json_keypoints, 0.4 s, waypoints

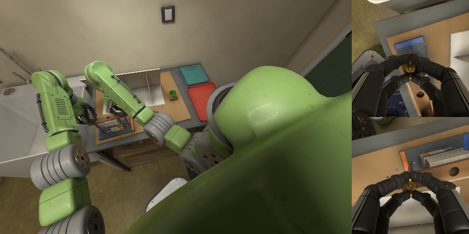R 572 -108 162, 0 0 -100, 62 79 0, 0, tips 18 -6 146, 18 6 146, -18 7 146, -18 -5 146. L 640 38 163, 0 0 -100, 73 -68 0, 0, tips 18 6 145, 18 -7 146, -18 -6 146, -18 7 146. Base. Camera 86 -48 735, 39 -37 -84, -68 -73 0
{"right": {"points": [572.1, -108.2, 282.5, 566.1, -115.9, 162.4, 578.5, -100.1, 162.5], "thumb": [18.0, -6.2, 145.6], "index": [18.4, 6.4, 145.7], "middle": [-18.4, 7.2, 146.1], "ring": [-18.4, -5.4, 146.1]}, "left": {"points": [639.9, 37.6, 282.8, 647.3, 30.7, 162.8, 632.6, 44.3, 162.8], "thumb": [18.4, 5.7, 145.4], "index": [18.4, -6.9, 146.0], "middle": [-18.4, -5.7, 145.6], "ring": [-18.4, 7.0, 146.0]}, "base": [0.0, 0.0, 0.000]}

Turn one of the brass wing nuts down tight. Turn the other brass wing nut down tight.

{"right": {"points": [572.2, -108.1, 282.4, 562.8, -107.0, 162.4, 582.8, -108.0, 162.5], "thumb": [18.1, 21.9, 126.5], "index": [18.4, -33.6, 115.4], "middle": [-18.4, -34.5, 113.8], "ring": [-18.4, 35.1, 114.6]}, "left": {"points": [639.8, 36.3, 284.0, 638.6, 26.9, 164.0, 641.4, 46.7, 164.1], "thumb": [18.4, -21.7, 127.0], "index": [18.4, 34.6, 113.8], "middle": [-18.4, 33.5, 115.6], "ring": [-18.4, -32.5, 115.5]}, "base": [-0.1, 0.1, 0.000]}
